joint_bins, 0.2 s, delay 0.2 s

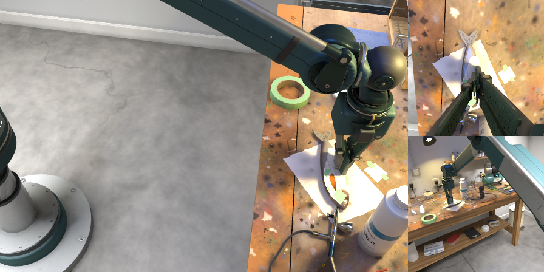R joints 2 59 115 0 90 79, 1133 -42 902, 0 1 -100, 99 14 0, 0. Torso joints 176. Camera 903 -683 1742, -10 61 -78, 98 17 0

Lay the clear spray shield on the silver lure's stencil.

128 125 126 128 128 128 0 128
